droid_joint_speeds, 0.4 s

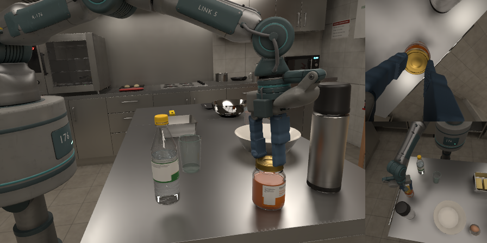R joints 25 72 45 -3 59 134, 721 -329 118, 5 -8 -100, 39 -92 9, 40. Torso joints 384. Camera 480 -783 338, 9 96 -25, 99 -11 -6

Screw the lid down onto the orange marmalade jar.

[-0.01, 0.01, -0.02, -0.05, 0.04, 0.40, 0.56, 0.000]
